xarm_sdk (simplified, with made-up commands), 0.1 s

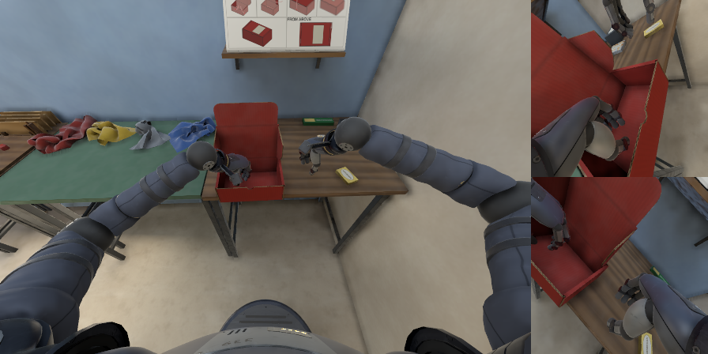R 554 -139 999, 0 0 -100, 95 32 0, 37, tips 15 21 124, 21 73 125, 4 73 125, -12 73 122, -28 76 109. L 543 94 934, 7 5 -100, -77 63 -2, 22, tips 15 -29 124, 21 -65 125, 4 -68 125, -13 -66 121, -28 -69 110. Base. Head 1 49. Camera 129 0 1425, 66 1 -75, 1 -100 0
right.set_servo_cartesian([553.9, -139.5, 998.7, 180.0, 0.3, 108.9])
right.set_gripper_position(328)
right.move_thumb(15.5, 20.9, 124.4)
right.move_index(20.9, 73.1, 124.9)
right.move_middle(4.0, 72.9, 124.8)
right.move_ring(-12.2, 73.4, 121.7)
right.move_little(-27.7, 75.8, 109.4)
left.set_servo_cartesian([543.3, 93.9, 934.0, -178.7, 4.4, -129.2])
left.set_gripper_position(198)
left.move_thumb(15.1, -29.0, 123.7)
left.move_index(21.0, -64.8, 124.9)
left.move_middle(4.0, -68.1, 125.2)
left.move_ring(-12.7, -66.3, 121.2)
left.move_little(-27.9, -68.9, 109.5)
base.move(0.0, 0.0, 0.0)
head.move(0.7, 48.7)

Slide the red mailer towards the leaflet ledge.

right.set_servo_cartesian([553.4, -139.3, 998.5, 180.0, 0.3, 108.9])
right.set_gripper_position(329)
right.move_thumb(15.4, 21.1, 124.4)
right.move_index(21.4, 73.6, 125.2)
right.move_middle(4.0, 72.7, 124.8)
right.move_ring(-12.3, 73.9, 121.6)
right.move_little(-27.6, 75.6, 109.4)
left.set_servo_cartesian([542.4, 93.9, 934.9, -178.7, 4.4, -129.2])
left.set_gripper_position(201)
left.move_thumb(15.1, -28.1, 123.9)
left.move_index(21.0, -65.8, 125.0)
left.move_middle(4.0, -65.8, 124.8)
left.move_ring(-12.8, -66.2, 121.2)
left.move_little(-27.8, -69.1, 109.5)
head.move(0.5, 48.7)
